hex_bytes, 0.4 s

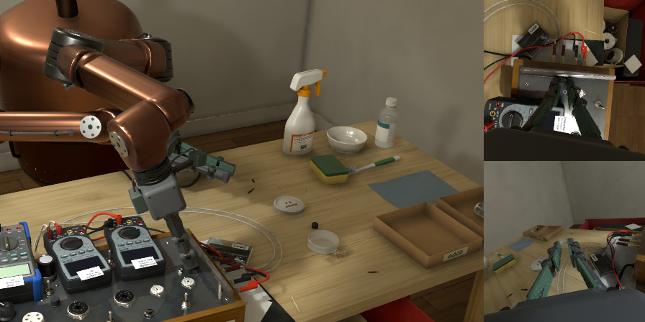R 12 722 1324, 93 17 -31, -32 0 -95, 18. L -43 754 1062, 33 94 10, 29 0 -96, 16. Camera 1659, 3 47 88, 100 -7 0

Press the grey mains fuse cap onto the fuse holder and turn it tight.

800800800800800800DE99357666B17C07C8942CFB
